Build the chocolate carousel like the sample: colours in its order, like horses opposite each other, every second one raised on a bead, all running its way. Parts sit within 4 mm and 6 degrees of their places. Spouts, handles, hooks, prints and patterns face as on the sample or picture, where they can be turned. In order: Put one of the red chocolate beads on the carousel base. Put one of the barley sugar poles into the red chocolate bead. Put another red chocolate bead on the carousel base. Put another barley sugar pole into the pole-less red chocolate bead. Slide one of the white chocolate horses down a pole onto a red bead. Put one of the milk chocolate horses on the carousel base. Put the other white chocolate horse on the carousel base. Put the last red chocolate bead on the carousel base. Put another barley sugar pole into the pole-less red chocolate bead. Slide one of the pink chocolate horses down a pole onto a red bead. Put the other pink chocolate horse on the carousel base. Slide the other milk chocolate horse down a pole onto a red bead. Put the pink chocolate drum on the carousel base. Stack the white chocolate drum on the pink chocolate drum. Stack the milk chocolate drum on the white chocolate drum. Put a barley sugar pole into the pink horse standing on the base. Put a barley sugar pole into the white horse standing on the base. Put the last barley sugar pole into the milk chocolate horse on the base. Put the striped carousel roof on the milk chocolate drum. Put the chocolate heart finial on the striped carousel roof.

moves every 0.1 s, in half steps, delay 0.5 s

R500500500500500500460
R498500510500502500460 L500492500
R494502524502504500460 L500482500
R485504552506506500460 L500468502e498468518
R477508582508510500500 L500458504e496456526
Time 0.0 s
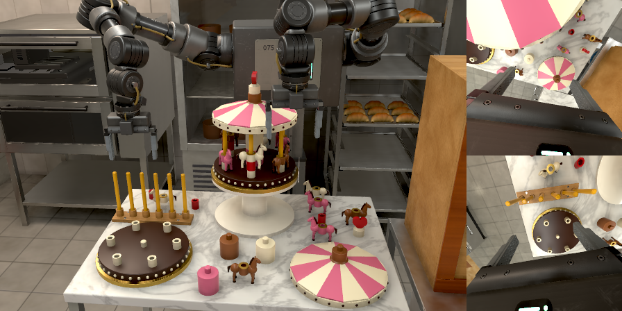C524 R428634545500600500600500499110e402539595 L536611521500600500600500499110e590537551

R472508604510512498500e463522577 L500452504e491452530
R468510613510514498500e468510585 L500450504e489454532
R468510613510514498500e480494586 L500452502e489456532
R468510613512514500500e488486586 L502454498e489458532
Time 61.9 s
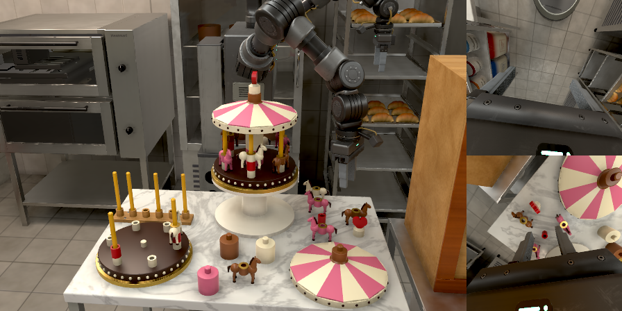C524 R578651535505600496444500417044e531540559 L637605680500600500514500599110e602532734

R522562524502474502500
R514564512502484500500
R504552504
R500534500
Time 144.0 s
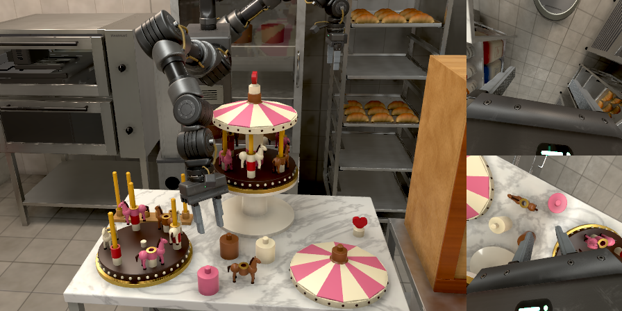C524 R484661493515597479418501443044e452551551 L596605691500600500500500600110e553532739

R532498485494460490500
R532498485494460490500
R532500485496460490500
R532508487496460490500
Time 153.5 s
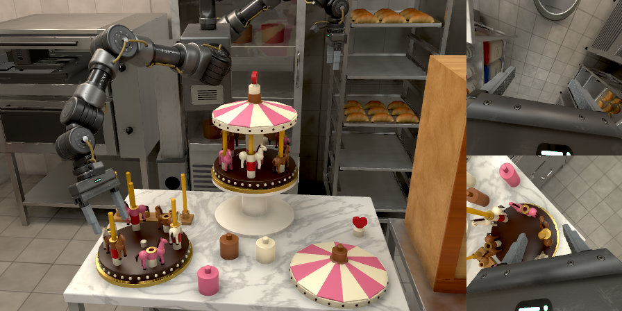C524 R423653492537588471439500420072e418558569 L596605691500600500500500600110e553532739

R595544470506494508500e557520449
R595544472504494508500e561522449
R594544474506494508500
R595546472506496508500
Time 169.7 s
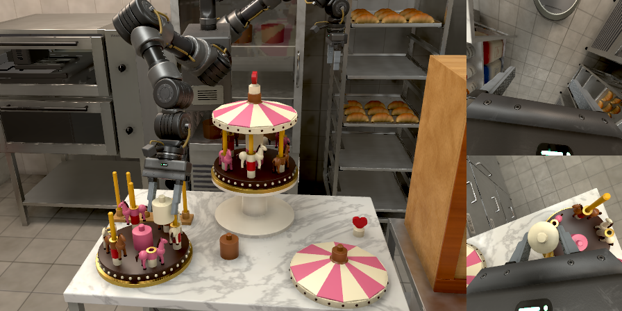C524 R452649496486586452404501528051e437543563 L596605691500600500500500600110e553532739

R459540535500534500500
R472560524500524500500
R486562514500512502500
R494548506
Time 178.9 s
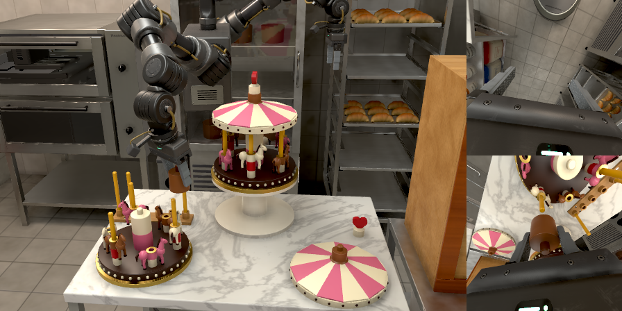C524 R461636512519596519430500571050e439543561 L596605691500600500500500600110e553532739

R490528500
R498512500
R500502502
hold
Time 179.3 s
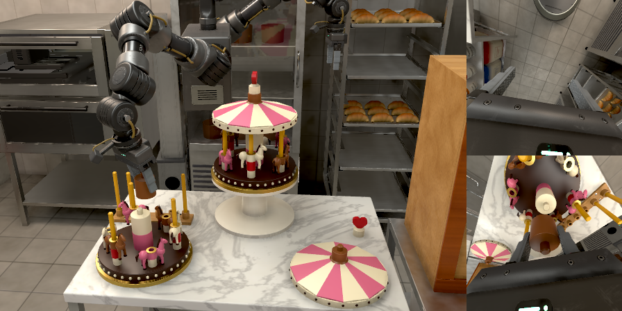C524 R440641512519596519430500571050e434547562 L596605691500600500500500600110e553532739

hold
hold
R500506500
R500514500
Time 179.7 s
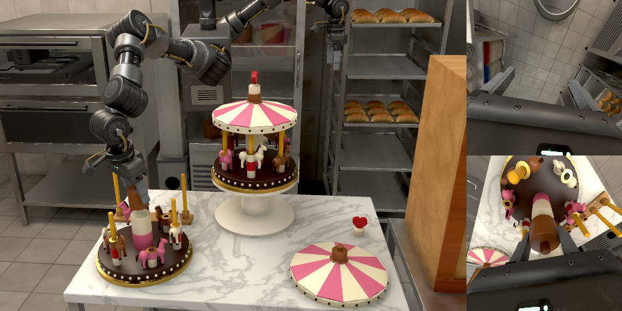C524 R437648512519596519430500571050e433551561 L596605691500600500500500600110e553532739

R502520502
R502520502
R500520502
R500516500
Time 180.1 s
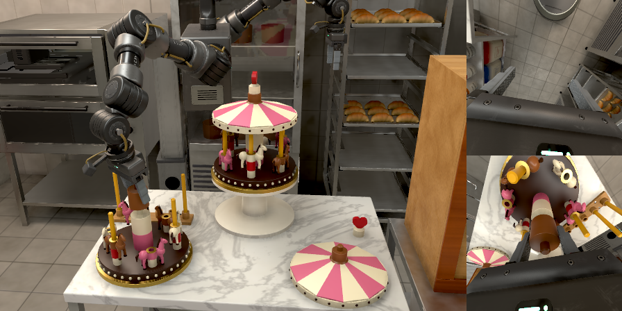C524 R437648512519597518430500571050e433551561 L596605691500600500500500600110e553532739

R500510500
hold
hold
R500500502500500500513
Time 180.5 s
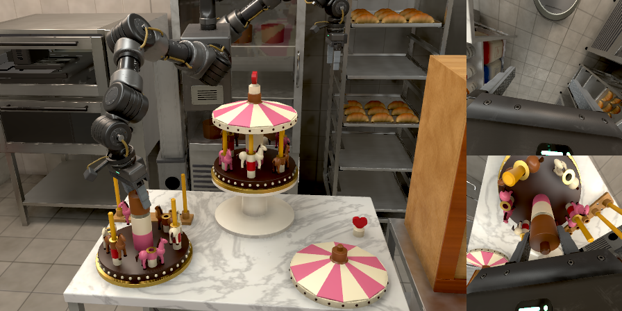C524 R437652512519597518430500571050e432553560 L596605691500600500500500600110e553532739

hold
hold
hold
hold
R500498500
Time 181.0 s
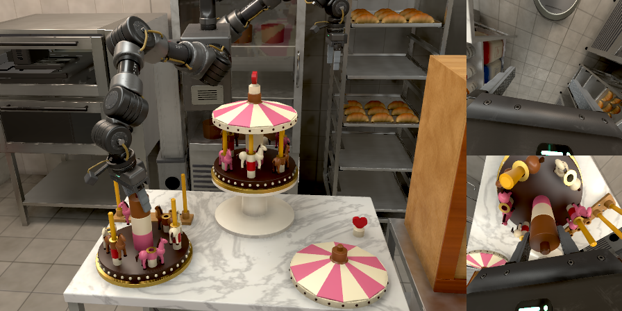C524 R437654512519597518430500571051e432555559 L596605691500600500500500600110e553532739

hold
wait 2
R500484500
R500462502
R498428502500502500500
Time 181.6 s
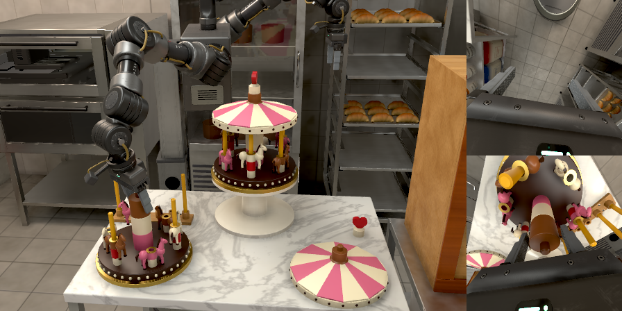C524 R437654512519596519430500571064e432555560 L596605691500600500500500600110e553532739

R494404504498504502466
R476400508494512506500
R458414515492520510500
R440450519490528512500
R430486519490532516500
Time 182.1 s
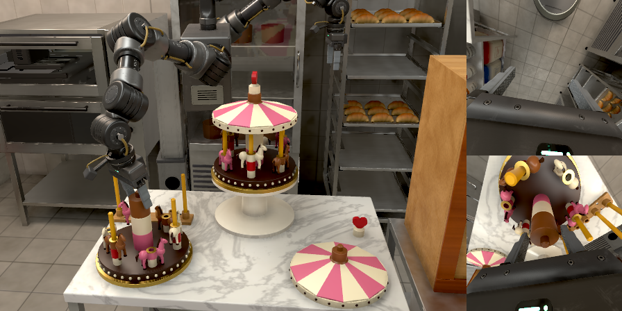C524 R437649512519596519430500571064e432553560 L596605691500600500500500600110e553532739

R434510517492530516500e497470530
R444516515494528514500e532454515
R450514517494526514500e538458507
R450514523492528516500e526472504
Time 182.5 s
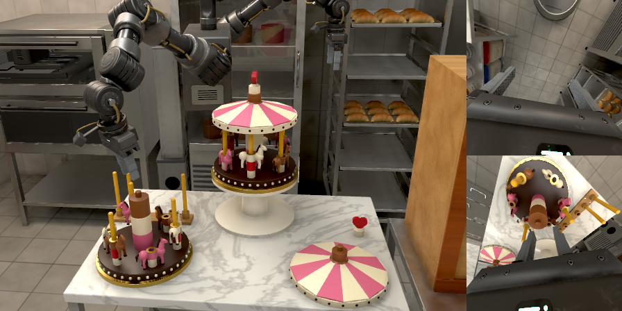C524 R431630514515598512437500578030e432540568 L596605691500600500500500600110e553532739

R445516529492532518500e518480504
R445520535494534520500e516484504
R451522539496536522500e516486502
R465520543496536522500e516488500
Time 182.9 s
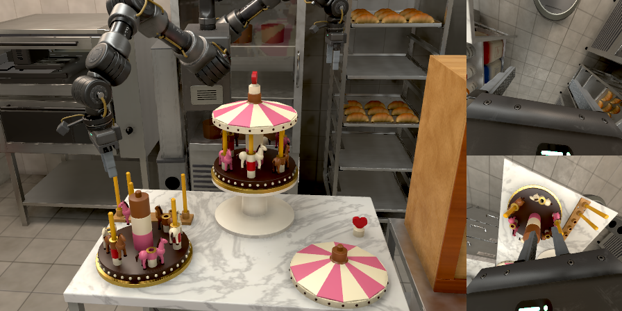C524 R418632517507600504455499589030e432534574 L595605691500600500500500600110e553532739

R475518550498534522500e516488500
R483518554500534522500e518490498
R487518558502534522500e530490489
R493518562502534520500e540492479
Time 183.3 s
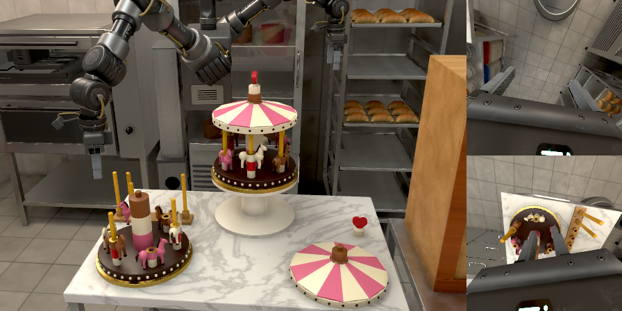C524 R407636523494600499476500597030e436529575 L596605691500600500500500600110e553532739

R501520564504536520500
R509520568504536520500
R513518570506534520500
R515518574508534520500
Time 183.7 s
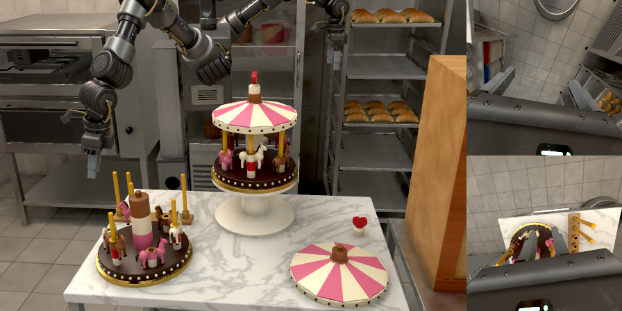C524 R402640532479598500501500600030e439527575 L596605691500600500500500600110e553532739

R517516570508532518500
R515514560508528516500
R513512548508522512500
R509508534506516508500
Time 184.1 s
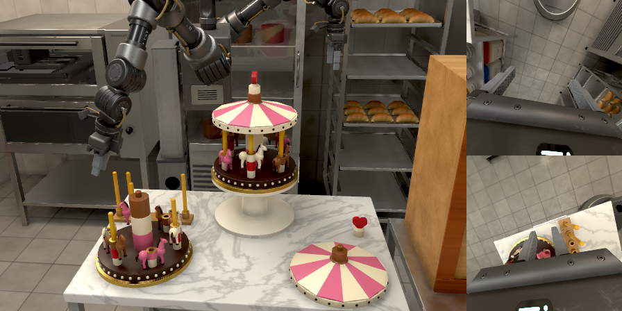C524 R402644546466594509526500597030e446526572 L596605691500600500500500600110e553532739

R506504520504510504500
hold
hold
hold
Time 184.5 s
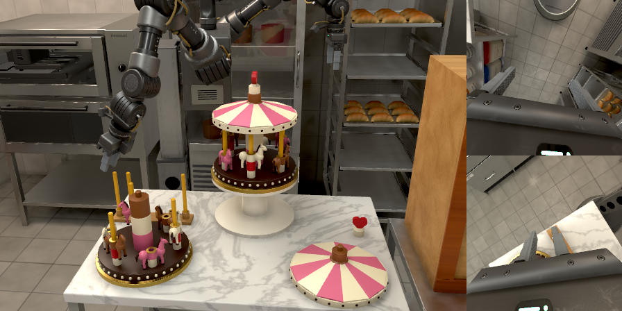C524 R405647559458588521546501589030e451528567 L596605691500600500500500600110e553532739

hold
R500514500
R500530500
R500550500
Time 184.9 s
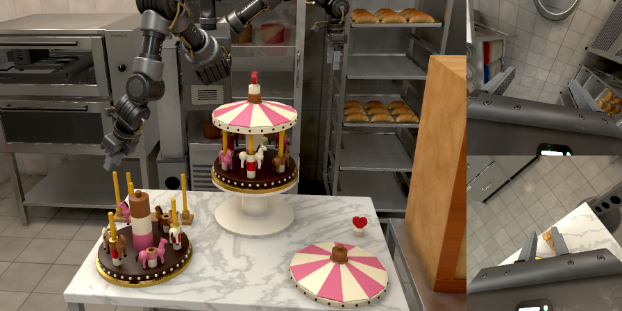C524 R406648563457587526551500586030e452529565 L596605691500600500500500600110e553532739

R500558498
R502552498
R500532498
R500514500
hold
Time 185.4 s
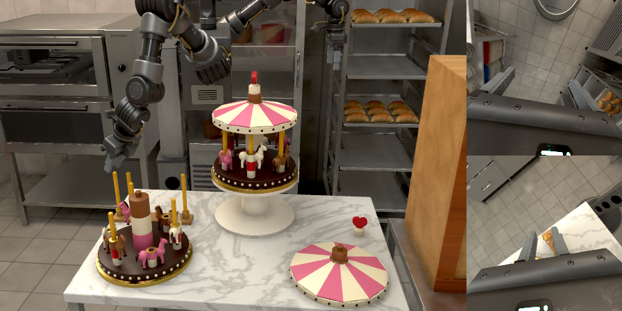C524 R406650563457587526551500586030e452531564 L596605691500600500500500600110e553532739

hold
R500500502500498500480
hold
R500500500500500500500
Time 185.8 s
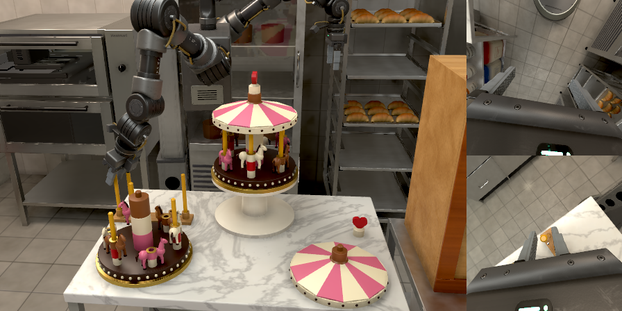C524 R406660562457586526551500586030e449539558 L596605691500600500500500600110e553532739

hold
hold
R500500502500500500497
hold
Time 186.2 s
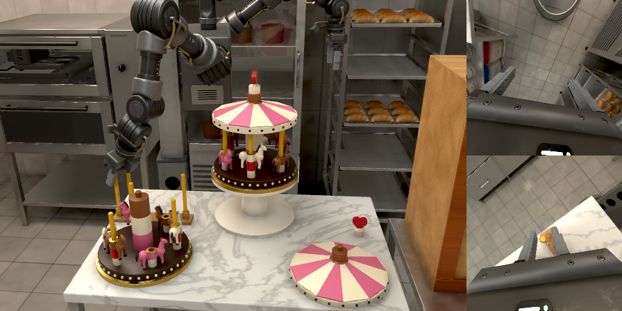C524 R406661563457587525550500586030e449540558 L596605691500600500500500600110e553532739

R500500500
hold
hold
hold
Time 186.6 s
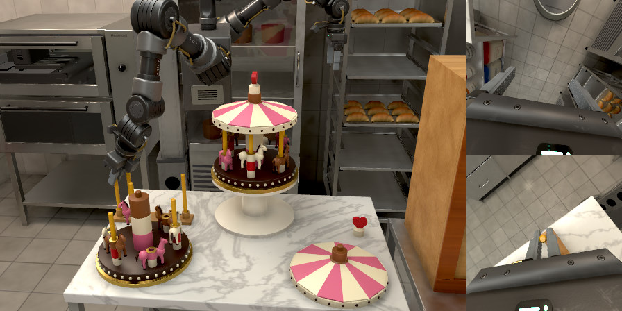C524 R406661562457586525550500586011e449540558 L596605691500600500500500600110e553532739

R500484502
R500462500
R500432500498500500500
R500408494
R496396476500496500500
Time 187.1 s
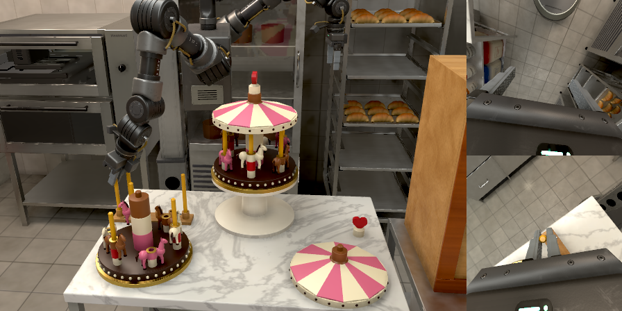C524 R406661562457586525550500586011e449540558 L596605691500600500500500600110e553532739

R493404454500492500500e562448525
R487428424500488500500e560478499
R486456400500486500500
R484478384500482500500
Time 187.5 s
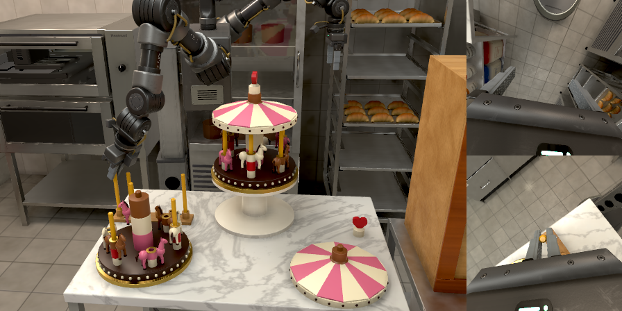C524 R406654562457587525550500586011e451534562 L596605691500600500500500600110e553532739

R484492382500482500500
R494496384500480500500
R510498386500480500500
R532496391500478500500
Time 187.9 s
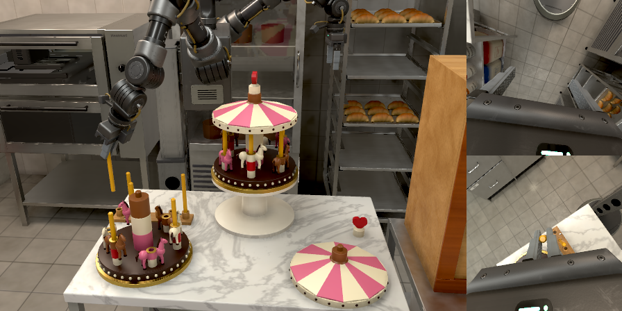C524 R405635554456587522546501589011e461523568 L596605692500600500500500600110e553532739

R550498395498478500500
R568496407498478502500
R579498421498480502500
R591498432500482500500
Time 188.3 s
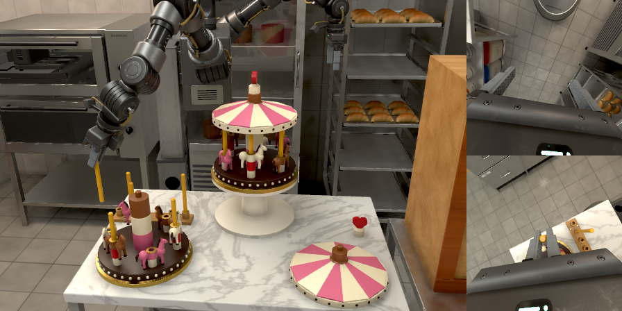C524 R403632530453587517535500594011e465529561 L595605691500600500500500600110e553532739

R597500440500482500500
R597510446500482500500
R589524450498484500500
R569538461498488498500
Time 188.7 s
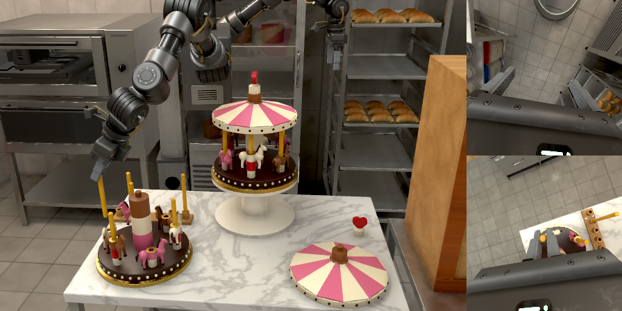C524 R413631509451587510520500598011e472536554 L596605691500600500500500600110e553532739

R544546473500492498500
R520540488
R506530496500498500500
hold
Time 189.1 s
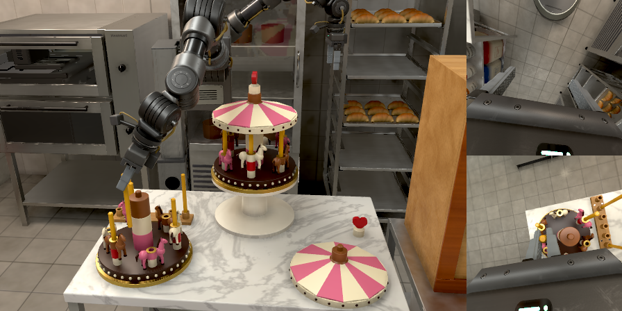C524 R433632496450586504507500600011e483540552 L596605691500600500500500600110e553532739

R500504502
hold
hold
hold
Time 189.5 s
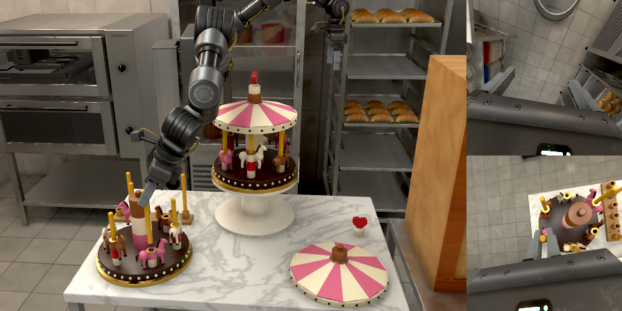C524 R443640490450587501501500600011e487546548 L596605691500600500500500600110e553532739

R500506500e506504498
R500516500e506510496
R500528502
R500536500
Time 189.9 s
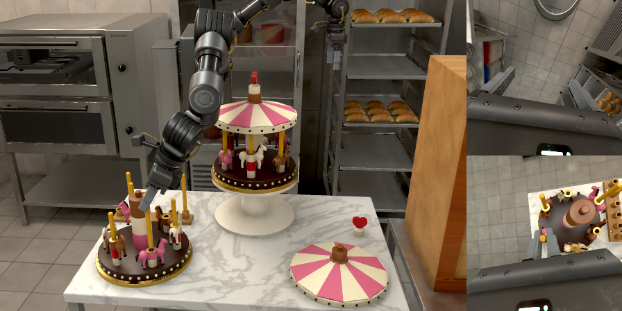C524 R443642490450587500501500600011e487547547 L596605691500600500500500600110e553532739

R500542500
R498544500
R498538500
R500528502
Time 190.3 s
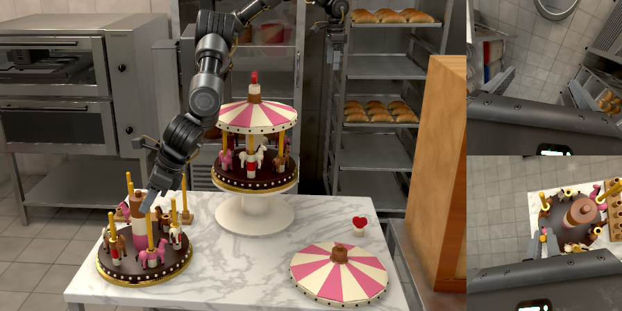C524 R443644490450587500501500600011e488548547 L596605691500600500500500600110e553532739

R502514502
hold
R500500500
hold
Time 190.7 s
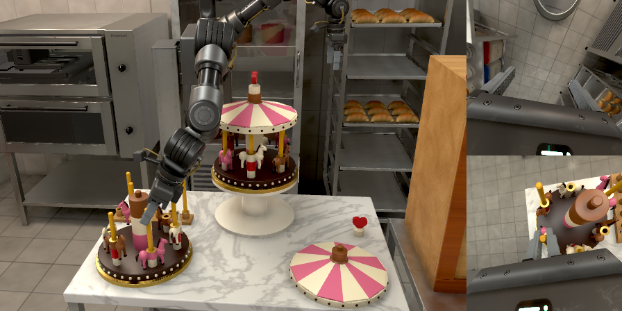C524 R443653490450587500501500600011e487554545 L596605691500600500500500600110e553532739

hold
hold
R500500500500500500513
hold
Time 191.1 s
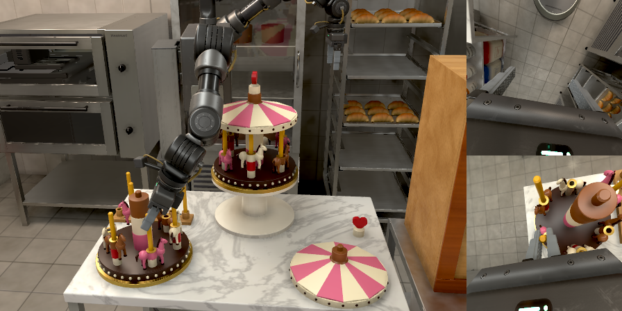C524 R443655490450586500501500600011e487556544 L596605691500600500500500600110e553532739

hold
hold
hold
R500498502
hold
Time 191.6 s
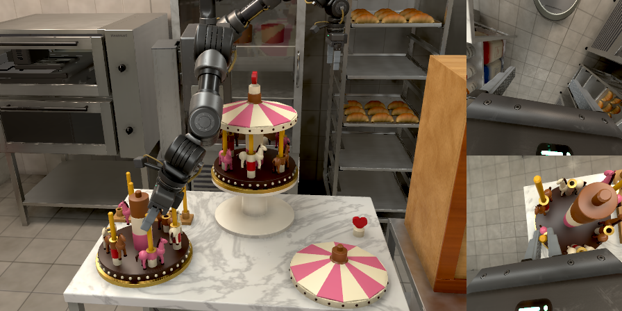C524 R443655490450587500501500600021e487556544 L596605691500600500500500600110e553532739

hold
hold
R500482500500500500506
R500462500
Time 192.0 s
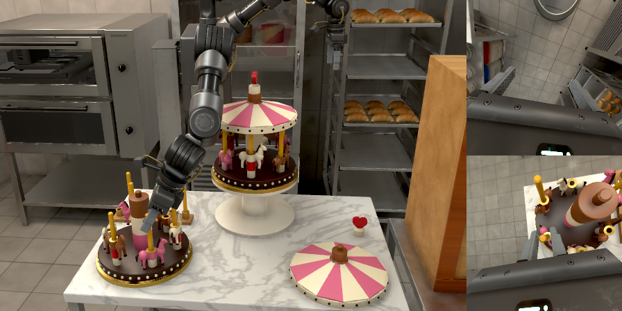C524 R443656490450587500501500600024e487556544 L596605691500600500500500600110e553532739

R498430502
R496406512500502500500
R489398534500510500500
R479414562500520500500
R468452589500528500500e483436540
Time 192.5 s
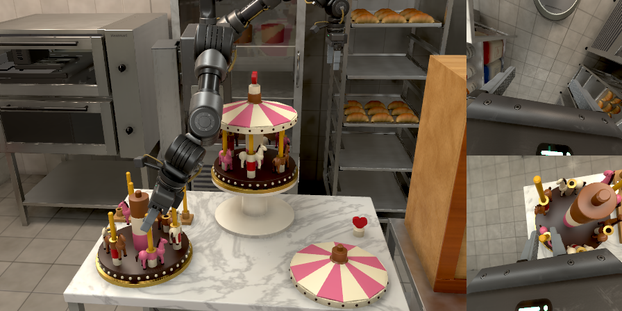C524 R443655490450587500501500600026e487555544 L596605691500600500500500600110e553532739

R462490605500532500500e473452534
R460514613502536500500e464464525
R462524613502536500500e456472521
R462526613502536500500e454478519
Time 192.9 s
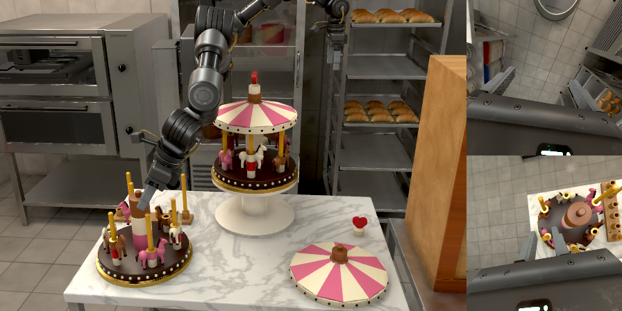C524 R442638492450586501503500600030e487544549 L596605691500600500500500600110e553532739

R462526613500536500500e452482521
R462524613500536500500e450486519
R464524613500534500500e448488519
R464526611502534498500e448492517
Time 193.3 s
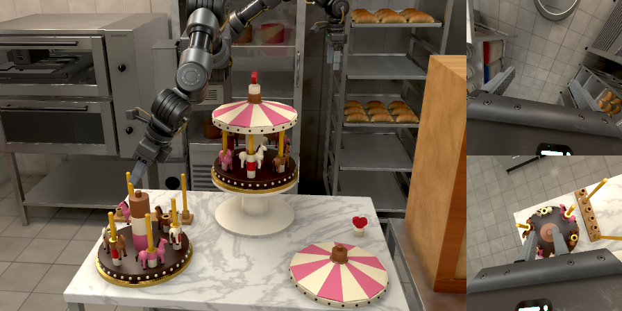C524 R435633512451587512524501597030e482533556 L596605691500600500500500600110e553532739

R466526603502532500500e448498515
R470526589500528500500e454504511
R479526570500522500500e462506507
R487522544500514500500
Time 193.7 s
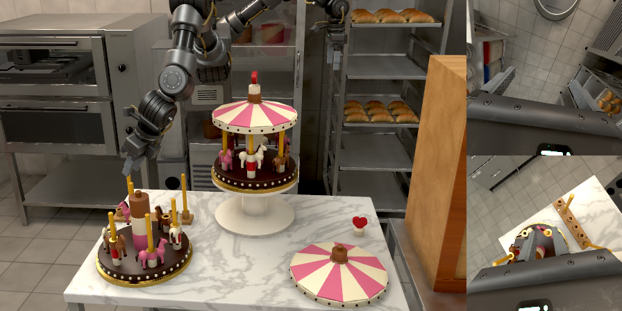C524 R427638535456587523548501588030e472529560 L596605691500600500500500600110e553532739

R494518524500508500500
hold
R498504502
hold
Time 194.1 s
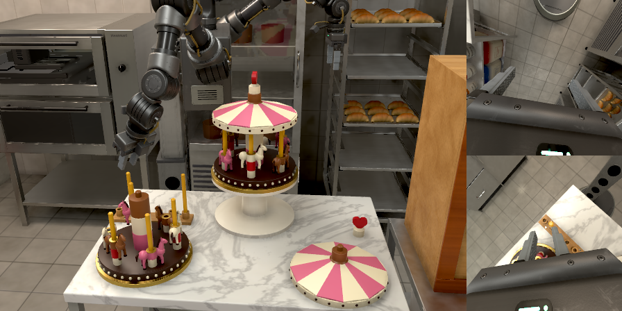C524 R419644556462587533566500575030e461528563 L596605691500600500500500600110e553532739

hold
hold
R500512500502500500500
R500528500
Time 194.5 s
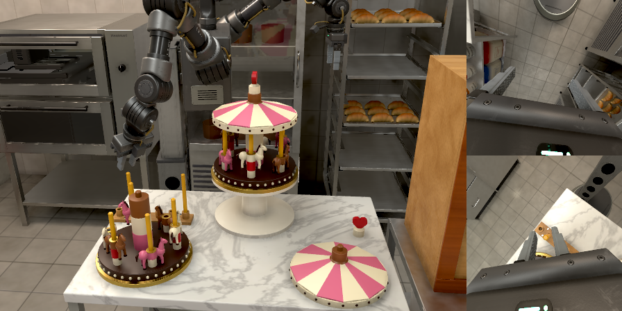C524 R417648562465587535571500570030e457529563 L596605691500600500500500600110e553532739

R500548498
R500558498
R500550500
R500532500
R500514502
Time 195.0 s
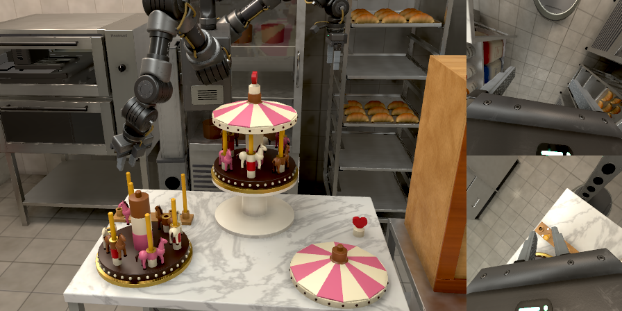C524 R417648562465587535571500570030e457530563 L596605691500600500500500600110e553532739

hold
hold
R500500500500500500479
hold
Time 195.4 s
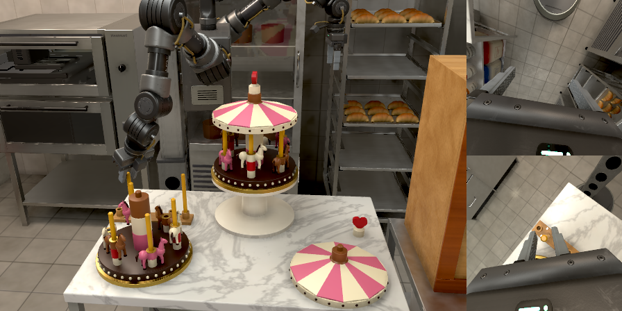C524 R417659562465586536571499570030e455539557 L596605691500600500500500600110e553532739

hold
hold
hold
hold
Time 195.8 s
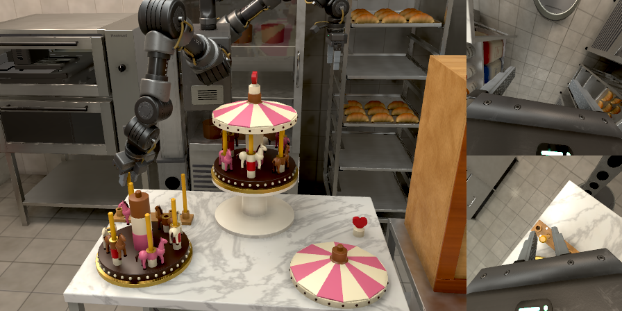C524 R417661562465587536571500570030e454540556 L596605691500600500500500600110e553532739

R500482500
R500462500500500502500
R500430502
R500406500
R498390492
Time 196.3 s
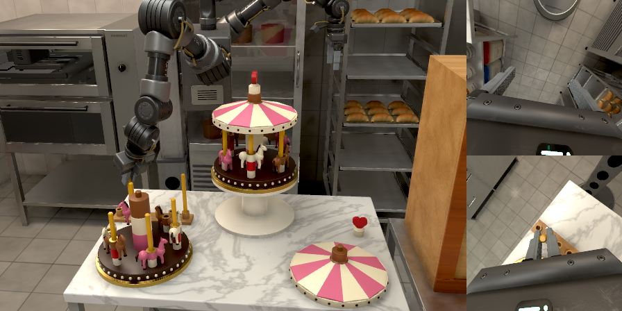C524 R417661562465586536571500570011e454540556 L596605691500600500500500600110e553532739

R496390480
R493404450
R489426422
R486454398
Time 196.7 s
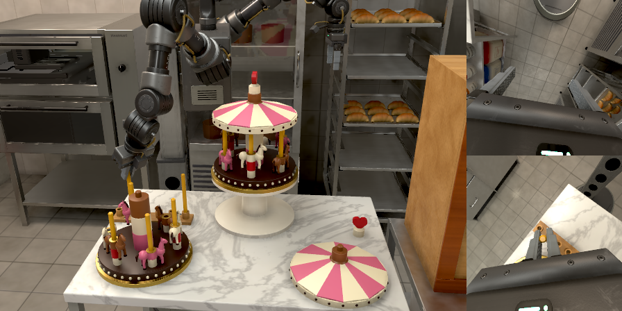C524 R417654562464586536571500570011e456534559 L596605691500600500500500600110e553532739

R484476388
R482496384
R482510388
R484532398
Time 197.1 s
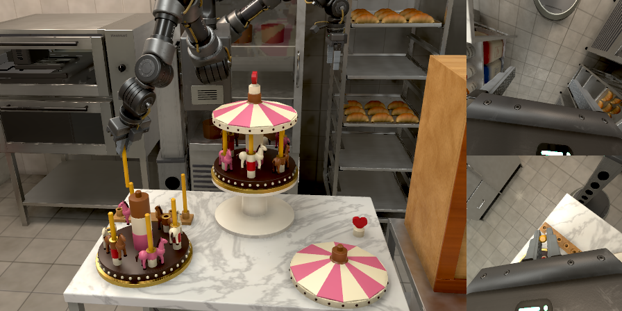C524 R417632557464586536571501570011e463521569 L596605692500600500500500600110e553532739

R488552412498500500500
R491564440
R495566466
R496550488
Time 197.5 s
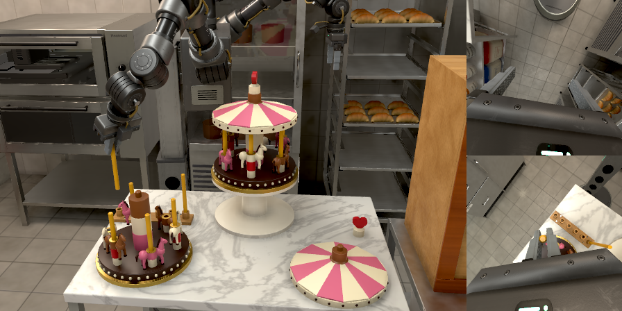C524 R414625535464586536571500570011e467528562 L596605691500600500500500600110e553532739

R498530498
R500512502
R502504502
hold
